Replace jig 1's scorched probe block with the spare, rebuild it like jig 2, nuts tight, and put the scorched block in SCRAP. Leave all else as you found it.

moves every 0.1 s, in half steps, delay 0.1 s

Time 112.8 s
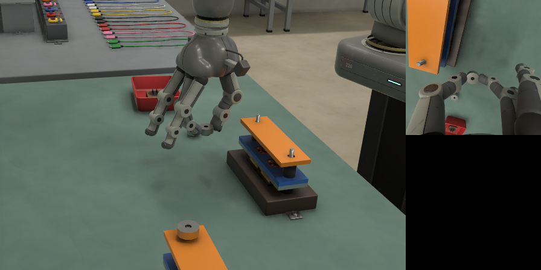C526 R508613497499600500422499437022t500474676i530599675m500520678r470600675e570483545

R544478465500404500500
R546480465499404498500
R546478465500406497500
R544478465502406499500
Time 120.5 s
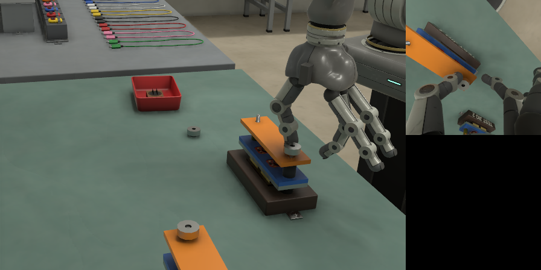C526 R553607470500600500581500442041t500464677i530625657m500529678r470624657e580479544

R519500433t500507498
R479500439
R447502466t500502499
R442500501t500499500
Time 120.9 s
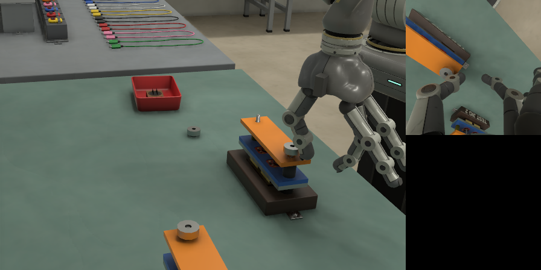C526 R553607458500600501582500442035t500470675i530625657m500529678r470624657e578482537

R453500530
R476500546t500498501
R498500553
R526500548t500498501
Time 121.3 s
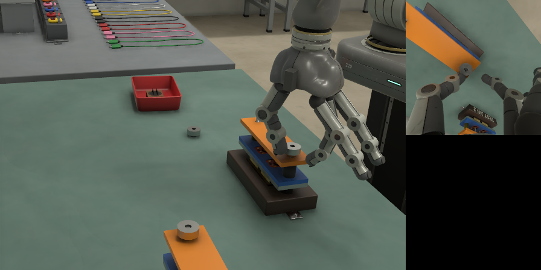C526 R544607464500600500582500443037t500469676i530625657m500529678r470624657e574483539

R544500532
R555500508
R557500484t500505499
R544500455
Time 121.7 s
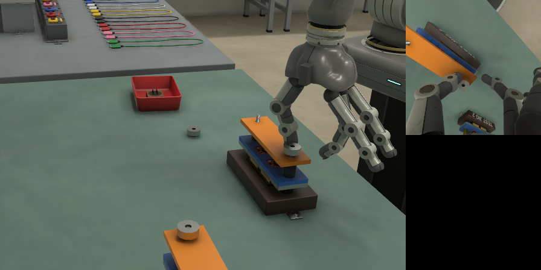C526 R553607470500600500581500442042t500464677i530625657m500529678r470624657e580479544

R519500433t500507498
R479500439t500505499
R447502466t500502499
R442500501t500499500
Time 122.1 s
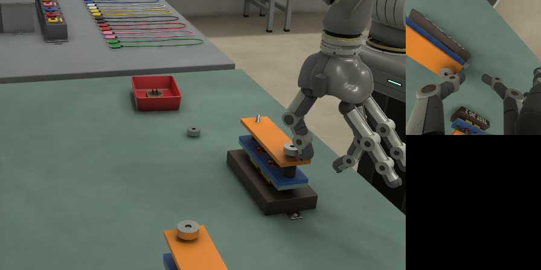C526 R553608458500600501582500442035t500470675i530625657m500529678r470624657e577482537

R453500530
R469500551
R483500560t500498501
R498500546t500498501
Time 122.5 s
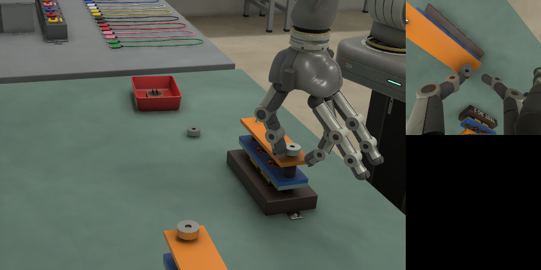C526 R543608465500600500582500443036t500469675i530625657m500529678r470624657e574483540

R501498516
hold
hold
Rt500501500
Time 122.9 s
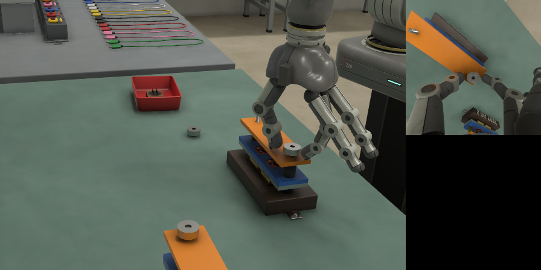C526 R543608469500600500582500442037t500468676i530625657m500529678r470624657e576481543

R500500500
hold
hold
R528500505
R555500508
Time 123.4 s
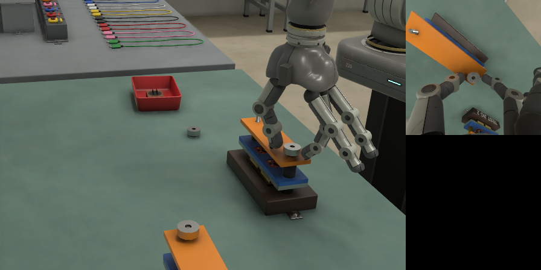C526 R544608469500600500581500442037t500469676i530625657m500529678r470624657e576481543

R562498498
R557500477t500503499
R535500449t500505499
R509500433
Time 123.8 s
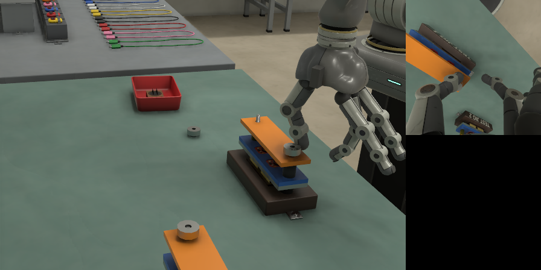C526 R556608467500600500581500442039t500466676i530625657m500529678r470624657e581479543

R469500446t500503499
R443502474t500501500
R442500508t500499500
R455500534
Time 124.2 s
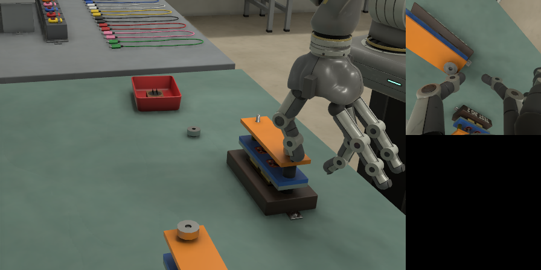C526 R549608458500600500582500442036t500470676i530625657m500529678r470624657e575484536

R479498546
R502500552
R530502547t500499500
R547500528
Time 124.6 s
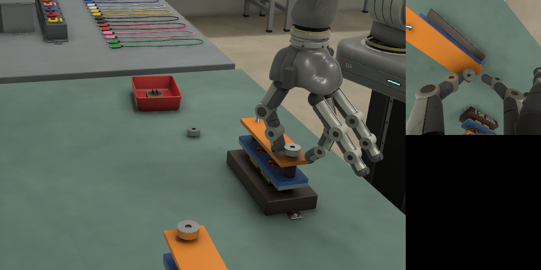C526 R545608468500600500582500442039t500466676i530625657m500529678r470624657e575482541

R556500503t500503499
R557500480t500505499
R541500450t500507499
R512500433t500508499
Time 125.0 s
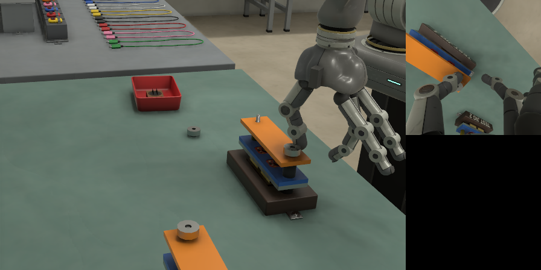C526 R556608467500600500581500442040t500465676i530625657m500529678r470624657e581479543

R471500445500498500500t500506499
R445500473t500501500
R444500507t500499500
R455500534t500498500
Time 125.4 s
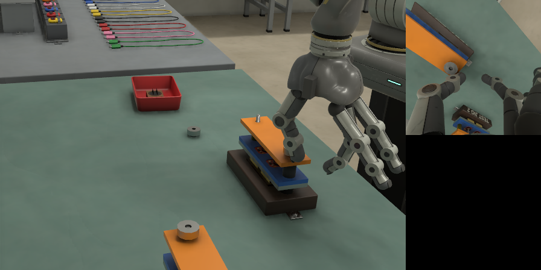C526 R549608458500600501582500443034t500471676i530625657m500529678r470624657e575484536

R479500546
R502500552t500497501
R529500545
R547500528
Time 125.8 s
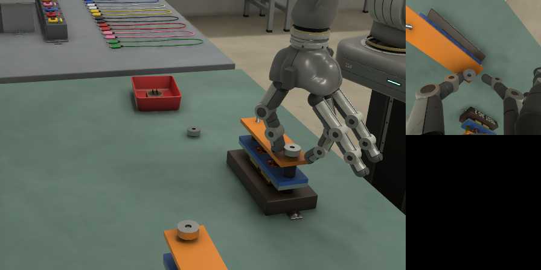C526 R545608468500600500582500443039t500467676i530625657m500529678r470624657e575482541

R557500504
R558500479t500504499
R541500450t500506498
R514500432t500507498
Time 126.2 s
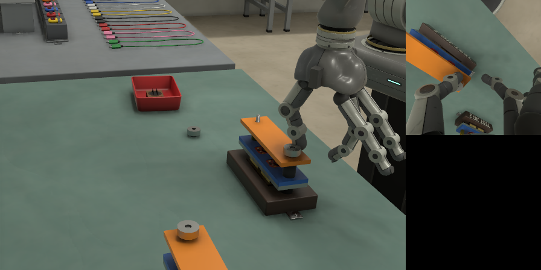C526 R556608467500600500582500442041t500465677i530625657m500529678r470624657e580479543

R472500442t500505499
R445502473t500502500
R442500508t500499500
R455500534
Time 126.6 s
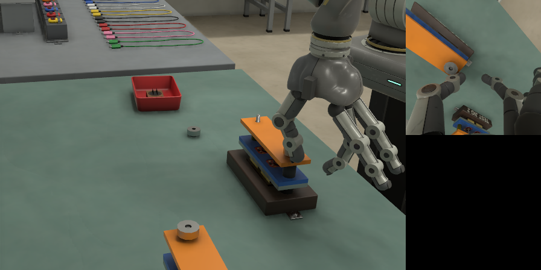C526 R549608458500600501582500443035t500471675i530625657m500529678r470624657e575484536

R473500553
R486500561t500497501
R497500541
R501498512
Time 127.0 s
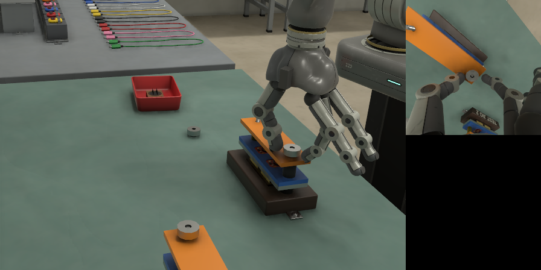C526 R543608469500600500582500443037t500469676i530625657m500529678r470624657e575482542

hold
Rt500501500
hold
hold
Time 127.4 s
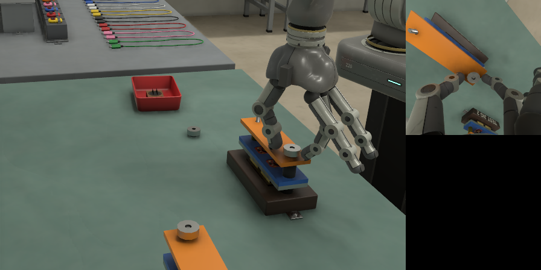C526 R543608469500600500582500443037t500469676i530625657m500529678r470624657e575481543

hold
Rt500505500m500495500
R500500500500502500500
Rt500505500m500495500
R500500500500502500500t500505500m500495500
R500500500500504500500t500505500m500495500
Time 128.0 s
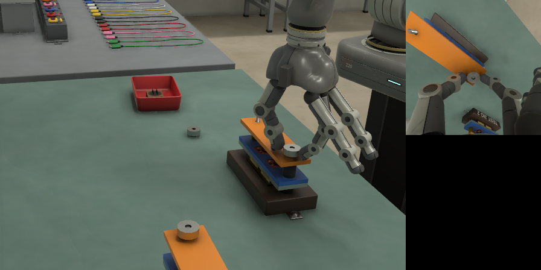C526 R543608469500600500581500442028t500473676i530625657m500524678r470624657e575481543

R500500500500506500500t500502500m500501500
R498500501500514500500t500511496i500497503m500483493r500497503
R500500500500528500500t500523490i500494505m500465483r500493506
R500500500500560500500t500531484i500493506m500453472r500493506
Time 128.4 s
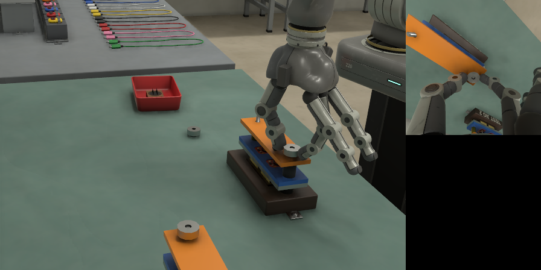C526 R543608469500600500578500437024t500476676i530624657m500523678r470624657e576481542

R500500500500590500500i500492506m500454474r500492506
R500498500500602500500t500531485i500492506r500492506
R500498500500604500500i500492506r500492506
R502498499500604500500i500492505r500492505
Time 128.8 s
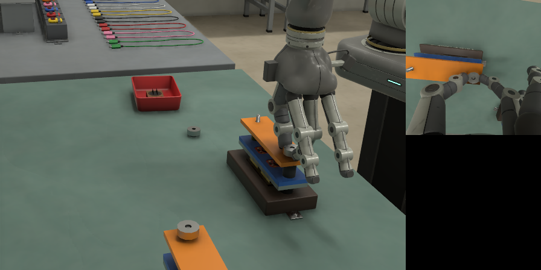C526 R543608469500600500527500404021t500477675i530615664m500521677r470615665e579481540

R502498499500604500500i500492505r500492505
R500498497501604502500i500492505r500493504
R500498497501604502500i500492505r500492504
R500498497500602500500i500492504
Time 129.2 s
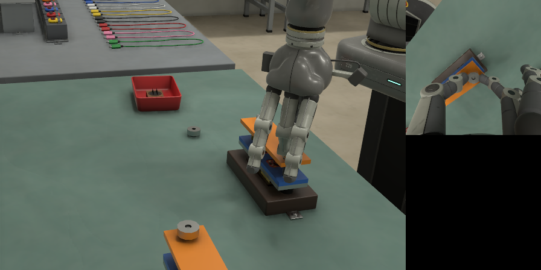C526 R543609469500600500448500414021t500477675i530606670m500521677r470605671e583480537

R500498497500602500500i500492504r500494503
R499498496500604500500i500494503r500494503
R498498497500600500500
R498498497498580501500
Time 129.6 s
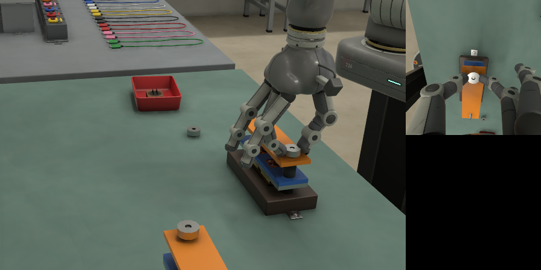C526 R544609469500600500403500478021t500477675i530597675m500521677r470598675e587480535

R498498497498558501500
R498498497500550500500
R498498497500548500500
R498498497500548500500
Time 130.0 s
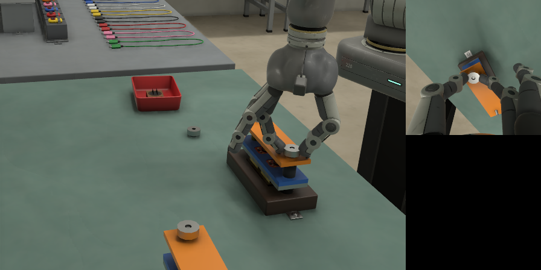C526 R544609469500600500404500530021t500477675i530595676m500521677r470595676e589480533

R496498498500548500500
R496498498500550500500
R496498498500550500500
R496498498500548500500
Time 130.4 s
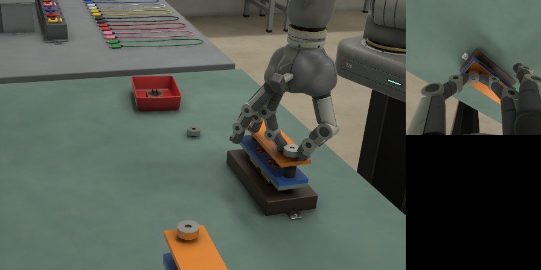C526 R544609469500600500422500563021t500477675i530595676m500521677r470595676e591480532

R496498498498548501500
R496498498498550501500e503500500
R496498498500550500500
R496498498500550500500
